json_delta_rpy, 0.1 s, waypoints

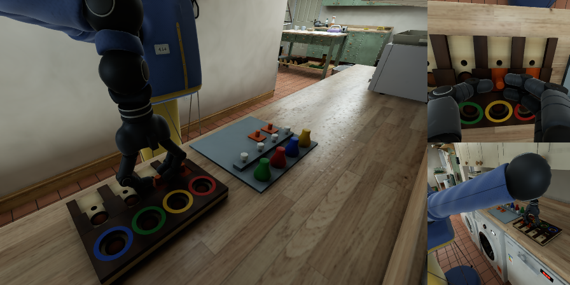R 714 -408 957, -1 8 -100, 0 100 8, 19, tips 0 -22 159, 15 20 160, -15 20 160. Camera 1089 -552 1310, -63 55 -54, 65 76 1

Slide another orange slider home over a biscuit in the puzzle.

{"arm": {"position": {"x": -1.1, "y": 40.6, "z": 22.6}, "rotation": {"roll": 0.0, "pitch": 0.1, "yaw": 0.0}, "grip": 0.15, "thumb": {"thumb_x": 0.0, "thumb_y": -1.1, "thumb_z": 0.2}, "index": {"index_x": 0.0, "index_y": 1.4, "index_z": 0.1}, "middle": {"middle_x": 0.0, "middle_y": 1.4, "middle_z": 0.1}}}
